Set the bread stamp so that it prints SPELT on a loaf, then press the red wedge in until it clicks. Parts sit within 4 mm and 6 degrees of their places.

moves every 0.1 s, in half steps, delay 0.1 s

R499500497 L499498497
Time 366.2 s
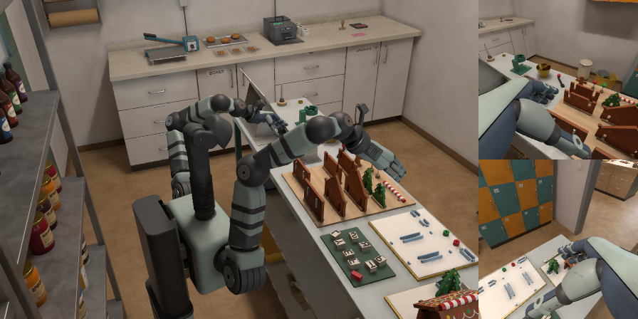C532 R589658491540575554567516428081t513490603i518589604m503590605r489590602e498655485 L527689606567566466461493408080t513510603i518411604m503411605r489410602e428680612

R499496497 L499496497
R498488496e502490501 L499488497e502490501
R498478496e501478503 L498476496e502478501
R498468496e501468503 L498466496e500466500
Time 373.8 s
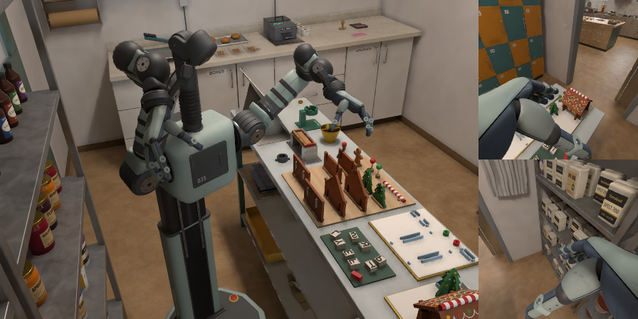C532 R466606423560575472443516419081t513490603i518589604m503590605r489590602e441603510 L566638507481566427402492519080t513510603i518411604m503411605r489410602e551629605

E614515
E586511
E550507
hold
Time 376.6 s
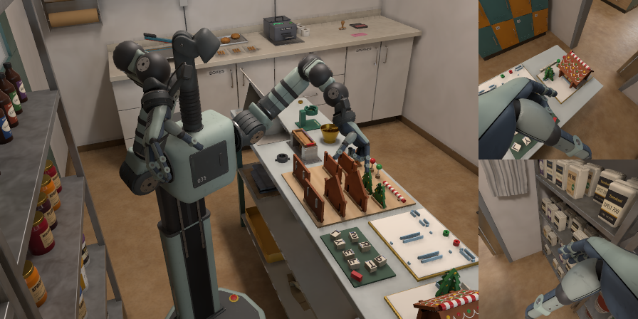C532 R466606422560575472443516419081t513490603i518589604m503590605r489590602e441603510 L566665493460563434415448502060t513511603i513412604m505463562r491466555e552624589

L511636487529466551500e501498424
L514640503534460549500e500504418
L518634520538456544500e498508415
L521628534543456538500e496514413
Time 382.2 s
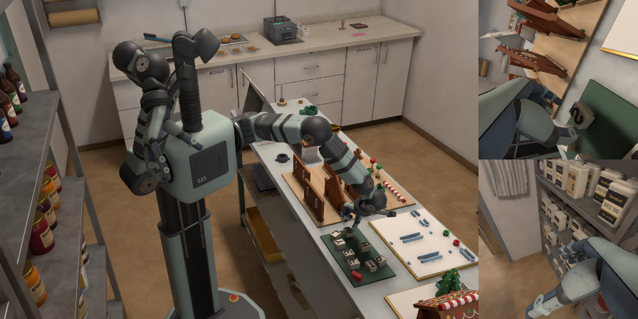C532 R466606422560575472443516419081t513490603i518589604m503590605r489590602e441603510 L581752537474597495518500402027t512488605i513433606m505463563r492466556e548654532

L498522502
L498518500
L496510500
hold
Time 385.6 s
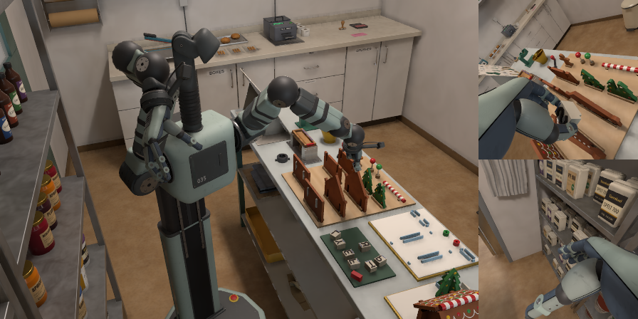C532 R466606422561575472443516419081t513490603i518589604m503590605r489590602e441603510 L592708574520598499489501401017t512481604i512440605m505462553r492464547e522620536

L510498589516522475500
L508498589518522478500
L505500593522524480500
L503500595524524484500
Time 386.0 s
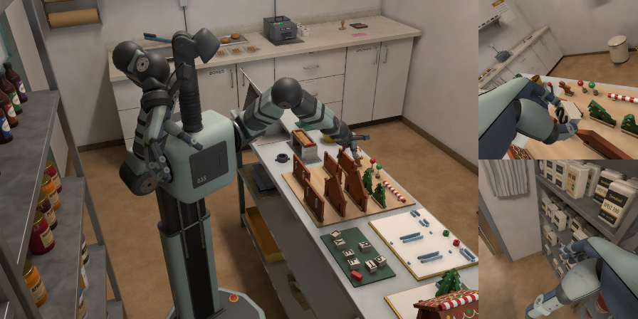C532 R466606422561575472443516419081t513490603i518589604m503590605r489590602e441603510 L595708594537593506474517405017t512481604i512440605m505462553r492464547e529623537

L501502597523524486500
L499506600527524490500e575538531
L495512602528524497500e580546544
L488514603526522500500e579542560
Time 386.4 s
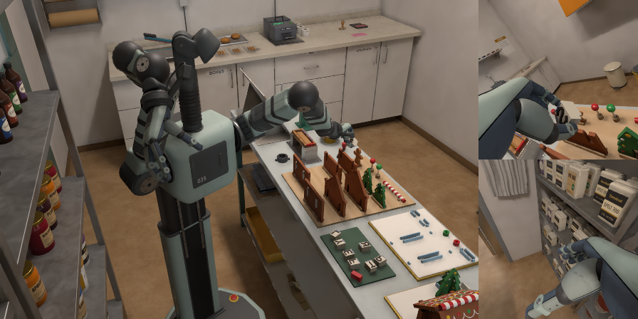C532 R466606423561575472443516419081t513490603i518589604m503590605r489590602e441603510 L596709616546587516459537417017t512481604i512440605m505462553r492464547e545631545

L484514603526518504500e571536575
L480514605525516510500e558526588
L476514602523514514500e543516594
L471512600520512518500
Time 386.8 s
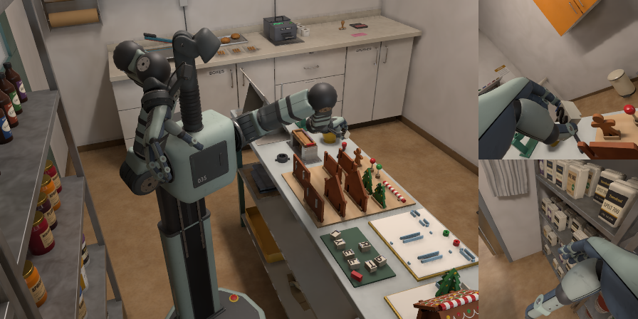C532 R466606423560575472443516419081t513490603i518589604m503590605r489590602e441603510 L594713637544586525447547430017t512481604i512440605m505462553r492464547e556636559

L465512599518510524500
L461514597516512528500
L459516595513514531500
L455514590509514533500
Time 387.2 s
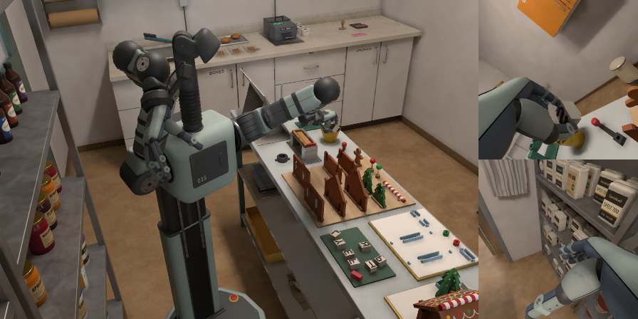C532 R466606423561575472443516419081t513490603i518589604m503590605r489590602e441604510 L585717662530589534431544443017t512481604i512440605m505462553r492464547e564643585

L454514584505516533500
L450514582503520532500
L447514577499520530500
L445514575495520530500
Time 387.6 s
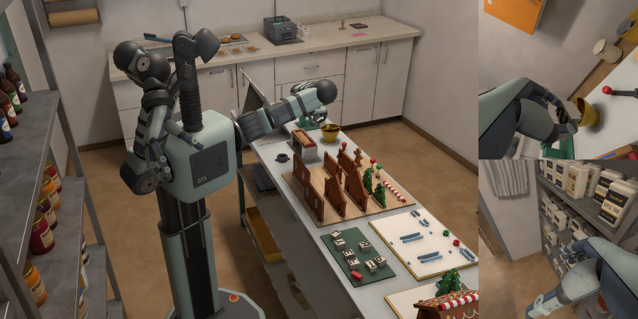C532 R466606423560575472443516419081t513490603i518589604m503590605r489590602e441603510 L575721681511593534415527455017t512481604i512440605m505462553r492464547e563653605

L443516575493522528500
L439520573490522525500
L442526565488520521500
L460534540491514513500
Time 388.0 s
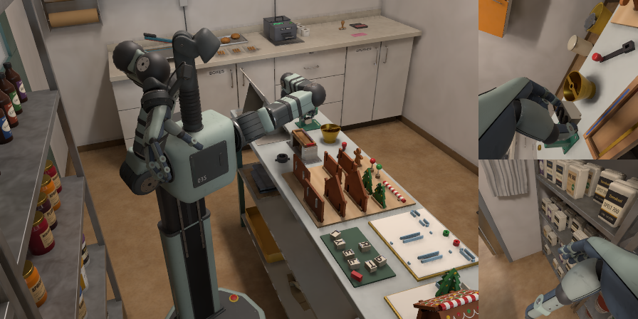C532 R466606423560575472443516419081t513490603i518589604m503590605r489590602e441604509 L562726698496596528405505469017t512481604i512440605m505462553r492464547e554666627

L483538514495506506500
L494524501
L498506498
hold
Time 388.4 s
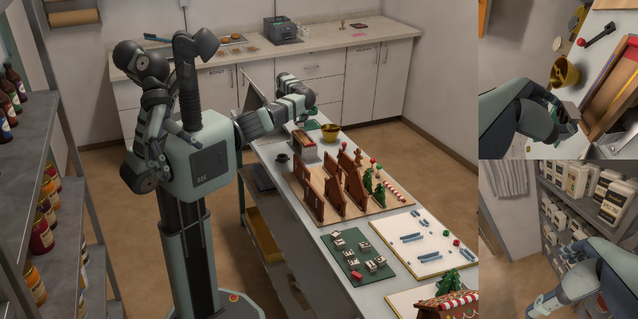C532 R466606423560575472443516419081t513490603i518589604m503590605r489590602e441604509 L558732701493597525404500473017t512481604i512440605m505462553r492464547e552669630

hold
L496512504
L493524507498498498500
L495528506
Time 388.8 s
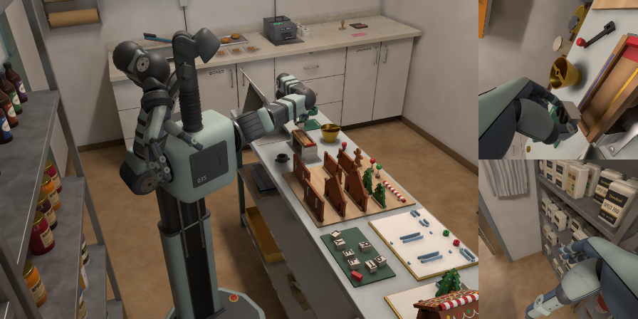C532 R466606423560575472443516419081t513490603i518589604m503590605r489590602e441604509 L558734702493597525404500473017t512481604i512440605m505462553r492464547e551670631

L498530502
L498526500
L496520500
L496512502
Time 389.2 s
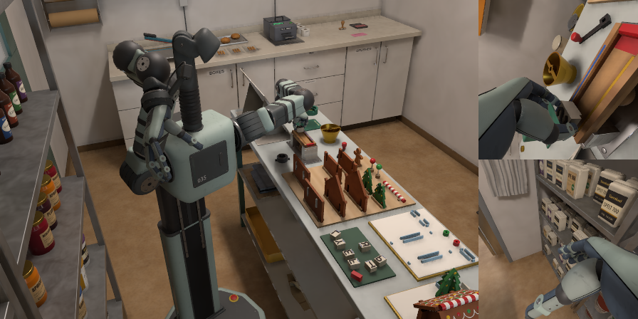C532 R466606423560575472443516419081t513490603i518589604m503590605r489590602e441604509 L558740702494597524404501472017t512481604i512441605m505462553r492464547e550671632

L498508504t500486497i502514497
L498504504t500495499i501505499
Lt500501500i500499500
hold
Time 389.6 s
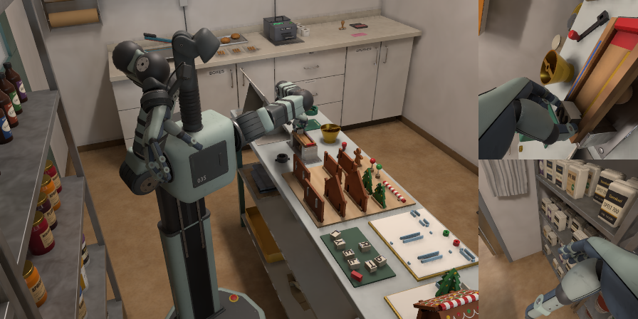C532 R466607422561575472443516419081t513490603i518589604m503590605r489590602e441604509 L557742703494597524404501472018t512482604i512440605m505462553r492464547e550672632

Lt500501500i500499500
Lt500501500
Lt500503500i500497500
Lt500507500i500493500m500501503r500501502
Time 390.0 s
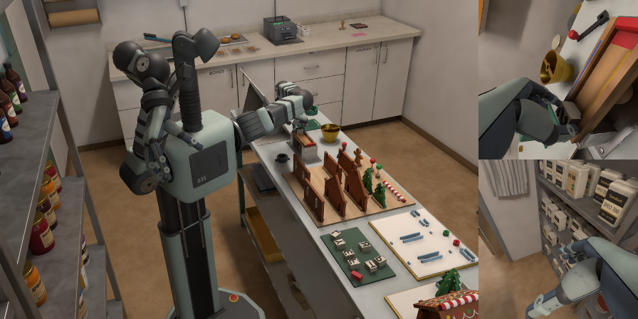C532 R466607423560575472443516419081t513490603i518589604m503590605r489590602e441604509 L557742703494597524404500472020t512483604i512439605m505462553r492464547e550672632

Lt501507500i500493500m500500505r500501504
Lt501507500i500494500m500500505r500502506
Li500499500m500500505r500501505
Lm500501504r500501504
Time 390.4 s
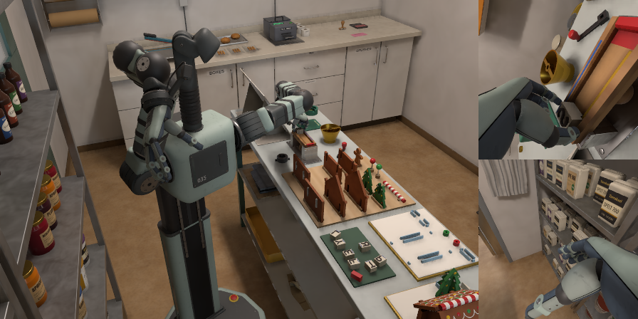C532 R466606423560575472443516419081t513490603i518589604m503590605r489590602e441604509 L558742703493597524404500472029t512489604i512432605m505462558r492466552e550672632

Lt500499500i500502500m500501504
Lt500497500r500500502
Lt501489499i501508499m500500501r500499500
Lt501483498i502515498m500500497r500500498
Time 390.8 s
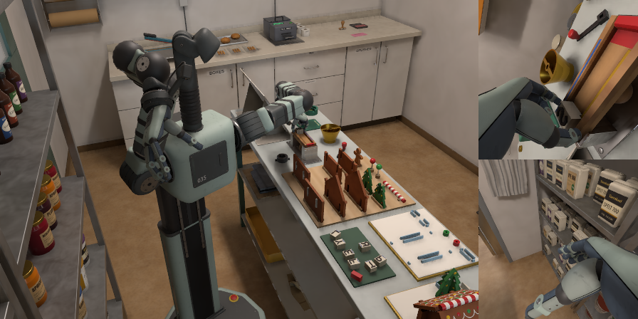C532 R466606423560575472443516419081t513490603i518589604m503590605r489590602e441604509 L557742703494597524404501472026t513488604i512435605m505464562r492466555e550672632

Lt501484497i502515497
L498494500t501489499i501509499r500500498
L498470498t500492499i500507499m500500497r500500498
L503444492502500498500t500495500i500505500r500500498
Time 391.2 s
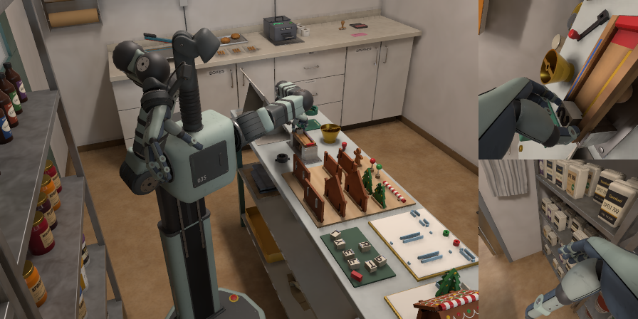C532 R466606423560575472443516419081t513490603i518589604m503590605r489590602e441604509 L557741703494597524404501472020t513483604i513438605m505464559r492466553e550672632

L519438468507498493500t500507501i500494501m500500504r500500503
L540444441509496487500t500508501i500493501e544444438
L535466447507498489500i500494500e531450449
L515488473t500502500i500498500e512478475
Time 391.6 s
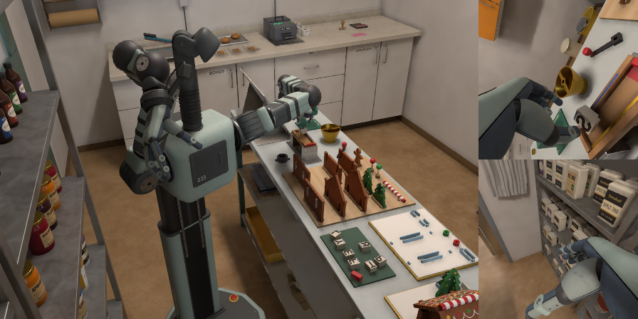C532 R466606422560575472443516419081t513490603i518589604m503590605r489590602e441603510 L564728694500596529405509471028t513489605i513433606m505464562r492466555e557662622

Li500501500
Lt500499500i500501500
hold
hold
